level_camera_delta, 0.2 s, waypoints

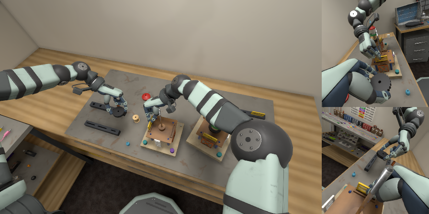R -81 536 296, -17 90 -41, -92 0 38, 0, tips 13 32 104, 14 44 106, 5 38 55, -8 36 48. L -209 507 327, 9 84 -54, -99 0 -16, 30, tips 13 -9 104, 12 -66 105, 6 -37 55, -8 -35 49. Base. Camera 675, -6 83 55, 100 7 0

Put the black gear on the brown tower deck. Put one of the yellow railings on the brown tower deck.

R500500500500501500500t502508497i500497498m500500500r500500500 L500500500500500500485t500492499i501507499m500500500r500500500
